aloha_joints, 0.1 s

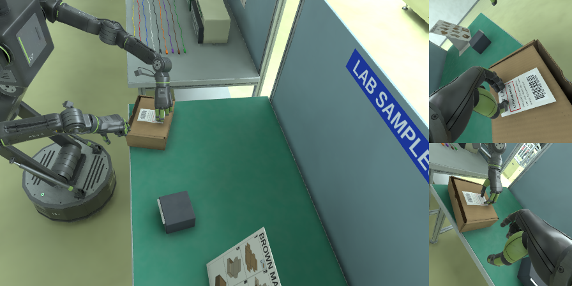R joints 89 77 -93 106 104 -40 -21, 486 -293 193, 14 12 -98, 71 68 18, 49, tips 15 3 125, 15 90 126, 6 44 75, -10 40 66, -22 40 59. L joints 74 -2 -72 34 96 -61 -55, 602 -72 92, 1 -2 -100, -17 99 -2, 27, tips 16 -28 123, 23 -71 125, 6 -69 124, -10 -41 64, -21 -39 59. Torso joints 435. Base. Camera 809 -1050 1117, 3 64 -77, 99 6 10
[1.292, -0.039, -1.264, 0.587, 1.684, -1.073, -0.959, 0.28, 0.016, -0.028, 0.123, 0.023, -0.071, 0.125, 0.006, -0.069, 0.124, -0.010, -0.041, 0.064, -0.021, -0.039, 0.059, 1.545, 1.340, -1.629, 1.858, 1.809, -0.697, -0.374, 0.51, 0.015, 0.003, 0.125, 0.015, 0.090, 0.126, 0.006, 0.044, 0.075, -0.010, 0.040, 0.066, -0.022, 0.040, 0.059, 0.435, 0.000, 0.000, 0.000]

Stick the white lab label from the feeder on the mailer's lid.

[1.302, 0.012, -1.276, 0.700, 1.653, -1.092, -0.872, 0.34, 0.015, -0.023, 0.124, 0.023, -0.070, 0.126, 0.006, -0.071, 0.125, -0.010, -0.041, 0.064, -0.021, -0.039, 0.059, 1.546, 1.343, -1.628, 1.862, 1.807, -0.697, -0.372, 0.51, 0.015, 0.003, 0.125, 0.015, 0.090, 0.126, 0.006, 0.044, 0.075, -0.011, 0.040, 0.066, -0.021, 0.040, 0.059, 0.435, 0.000, 0.000, 0.000]
